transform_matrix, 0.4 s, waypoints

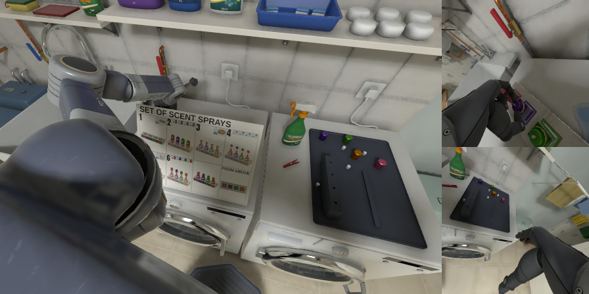R 344 -341 255, 0 0 -100, 100 0 0, 96, tips 15 -12 123, 21 106 124, 4 106 125, -13 107 122, -28 104 102. L 460 638 80, 0 0 -100, -14 -99 0, 10, tips 19 -29 106, 23 -64 108, 7 -45 66, -10 -42 58, -22 -41 53. Base. Head 39 52. Camera 90 48 676, 48 39 -79, 63 -78 0
right matrix: 0.001 1.000 -0.002 0.344 1.000 -0.001 0.000 -0.341 0.000 -0.002 -1.000 0.255; gripper: 0.096; thumb: 0.015 -0.012 0.123; index: 0.021 0.106 0.124; middle: 0.004 0.106 0.125; ring: -0.013 0.107 0.122; little: -0.028 0.104 0.102
left matrix: 0.990 -0.144 0.000 0.460 -0.144 -0.990 0.003 0.638 0.000 -0.003 -1.000 0.080; gripper: 0.010; thumb: 0.019 -0.029 0.106; index: 0.023 -0.064 0.108; middle: 0.007 -0.045 0.066; ring: -0.010 -0.042 0.058; little: -0.022 -0.041 0.053
base: 0.000 0.000 0.000
head: 0.681 0.906

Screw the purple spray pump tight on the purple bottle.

right matrix: 0.000 1.000 -0.002 0.344 1.000 0.000 0.000 -0.341 0.000 -0.002 -1.000 0.255
left matrix: 0.990 -0.143 -0.001 0.460 -0.143 -0.990 0.003 0.638 -0.002 -0.003 -1.000 0.079; gripper: 0.016; thumb: 0.017 -0.026 0.106; index: 0.018 -0.069 0.107; middle: 0.007 -0.044 0.074; ring: -0.010 -0.040 0.065; little: -0.022 -0.041 0.056
